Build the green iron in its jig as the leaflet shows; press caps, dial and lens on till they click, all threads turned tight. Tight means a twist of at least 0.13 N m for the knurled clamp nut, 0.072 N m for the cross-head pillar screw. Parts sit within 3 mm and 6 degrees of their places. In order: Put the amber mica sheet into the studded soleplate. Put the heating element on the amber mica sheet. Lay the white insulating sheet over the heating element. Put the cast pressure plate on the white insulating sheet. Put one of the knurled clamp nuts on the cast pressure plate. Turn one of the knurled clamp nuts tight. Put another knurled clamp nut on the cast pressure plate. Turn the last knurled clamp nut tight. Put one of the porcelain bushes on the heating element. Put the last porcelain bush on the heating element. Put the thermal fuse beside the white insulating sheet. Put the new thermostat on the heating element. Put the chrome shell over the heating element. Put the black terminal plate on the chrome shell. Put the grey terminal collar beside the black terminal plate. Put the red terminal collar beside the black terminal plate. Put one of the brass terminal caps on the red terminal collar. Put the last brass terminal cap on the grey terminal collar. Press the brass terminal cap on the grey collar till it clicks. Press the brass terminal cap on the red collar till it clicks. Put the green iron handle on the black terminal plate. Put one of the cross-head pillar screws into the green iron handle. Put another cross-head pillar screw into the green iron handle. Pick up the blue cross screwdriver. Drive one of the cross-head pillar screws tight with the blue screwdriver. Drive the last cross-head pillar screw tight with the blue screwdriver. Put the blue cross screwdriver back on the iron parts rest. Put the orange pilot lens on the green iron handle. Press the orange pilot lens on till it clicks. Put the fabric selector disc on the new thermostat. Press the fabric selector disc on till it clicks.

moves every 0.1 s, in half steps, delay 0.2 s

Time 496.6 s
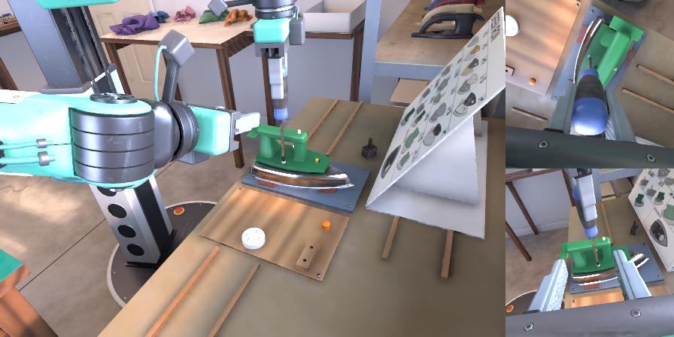C536 R490560360546534582587500451052e374518316 L508566389500600500525500597029e521491479

L498456503500402500500e502494501
L498452503500390500500e504488505
L500450504500386500500e503484502
L503454507501386498500e503482502
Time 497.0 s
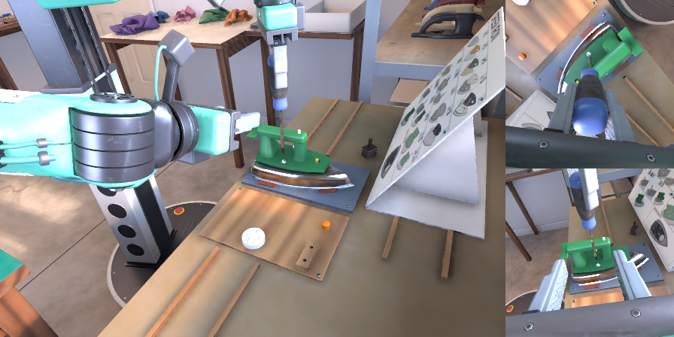C536 R490560360546534582587500451052e374518316 L508560389500600501478499598029e522489480

L503460511501386498500e505486508
L505474518500386500500
L511482524500386500500
L516492531500386500500
